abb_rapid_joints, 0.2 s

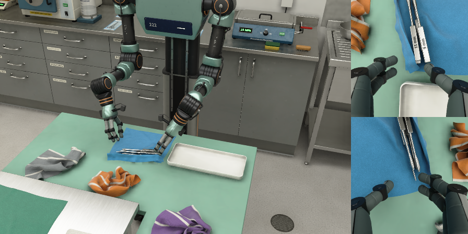R joints 2 -7 97 18 -80 -5, 505 -106 912, 31 41 -86, 94 0 34, 41, tips 0 -36 146, 12 23 147, -12 23 147. L joints 8 -5 90 22 -84 -3, 519 104 912, 24 -44 -86, -96 0 -26, 45, tips 0 34 145, 12 -28 147, -12 -29 147. Torso joints 861. Base. Camera 1686 537 1884, -80 -25 -55, -31 95 1
T_ROB_R: MoveAbsJ [2.5,-6.7,96.8,17.8,-80.4,-5.2], vmax, fine, tool0;
T_ROB_R: g_MoveTo 41.5;
T_ROB_R: Set_thumb [0.0,-35.9,145.6];
T_ROB_R: Set_index [11.5,22.7,146.7];
T_ROB_R: Set_middle [-11.5,22.5,146.6];
T_ROB_L: MoveAbsJ [8.2,-4.9,90.3,21.6,-83.8,-3.0], vmax, fine, tool0;
T_ROB_L: g_MoveTo 45.2;
T_ROB_L: Set_thumb [0.0,33.7,145.5];
T_ROB_L: Set_index [11.5,-27.9,146.5];
T_ROB_L: Set_middle [-11.5,-29.3,146.7];
Set_torso [860.5];
Set_base [0.0,0.0,0.0];

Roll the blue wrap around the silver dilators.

T_ROB_R: MoveAbsJ [4.9,-6.4,97.1,15.0,-86.3,-2.7], vmax, fine, tool0;
T_ROB_R: g_MoveTo 33.2;
T_ROB_R: Set_thumb [0.0,-28.8,145.1];
T_ROB_R: Set_index [11.5,22.7,146.2];
T_ROB_R: Set_middle [-11.5,22.4,146.1];
T_ROB_L: MoveAbsJ [10.6,-5.5,90.0,17.3,-87.9,0.2], vmax, fine, tool0;
T_ROB_L: g_MoveTo 47.8;
T_ROB_L: Set_thumb [0.0,33.1,145.4];
T_ROB_L: Set_index [11.5,-32.0,146.2];
T_ROB_L: Set_middle [-11.5,-32.2,146.4];
Set_base [-0.1,0.1,0.0];
